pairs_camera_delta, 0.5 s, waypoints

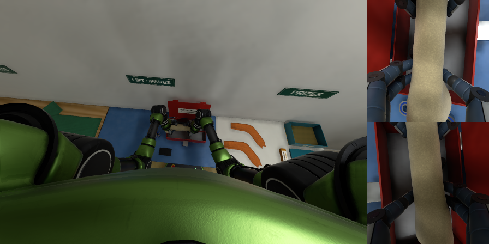R 39 49 953, -35 11 93, 10 -98 15, 37, tips 0 -26 145, 12 29 147, -12 27 147. L -71 39 956, 40 18 90, -10 98 -15, 36, tips 0 26 145, 12 -29 147, -12 -25 146. Base. Camera 1014, 0 -39 -92

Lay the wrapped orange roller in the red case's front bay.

R: position x=+0 y=-1 z=+0 grip=-14 thumb thumb_x=+0 thumb_y=+17 thumb_z=-6 index index_x=+0 index_y=-16 index_z=-4 middle middle_x=+0 middle_y=-14 middle_z=-4 | L: position x=+0 y=+0 z=+0 rotation rx=+0.0 ry=+0.1 rz=+0.2 grip=-15 thumb thumb_x=+0 thumb_y=-16 thumb_z=-5 index index_x=+0 index_y=+15 index_z=-4 middle middle_x=+0 middle_y=+11 middle_z=-3 | base forward=-1 left=-12 turn_left=+0.0
